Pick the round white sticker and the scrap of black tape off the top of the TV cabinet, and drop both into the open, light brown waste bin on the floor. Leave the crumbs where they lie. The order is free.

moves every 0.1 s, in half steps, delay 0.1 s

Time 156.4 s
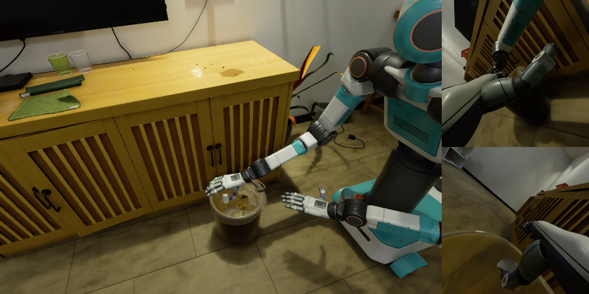C539 R487710415456589491413455482093t515508622i525628605m504632611r485623607l465613589e601656458 L570711395464591522578542454093t617466541i526363595m504354601r483361595l461379581e672655331

R483524493499500506500i500505495m500505498r499504498l499503497
R485522494499498506500t503500500i501505495m500505497r500504498
R487520495499498506500m500504497r500504498
R492512498t503500500m500505496r500504498
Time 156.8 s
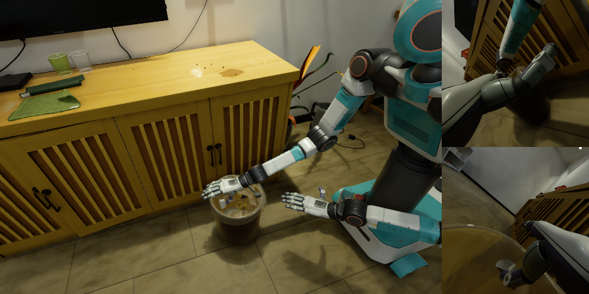C539 R483716414452587490415451481093t516508622i526634599m504639607r484628604l464616586e599658450 L570711395464591522578542454093t617466541i526363595m504354601r483361595l461379581e672655331

Rt503500500r499504498l500501500
Rm500503498r499504498
Rt502499500r499504496l499501499
Rt501497501r500504496
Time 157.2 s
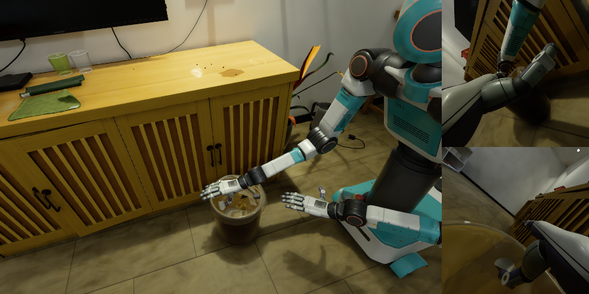C539 R482717413451587489415450482093t519508622i526635598m504643604r483633602l464617585e598658448 L570711395464591522578542454093t617466541i526363595m504354601r483361595l461379581e672655331

R498498499t500496501
R490500497t499495498
R484504496t499496501
R482504495t499495503
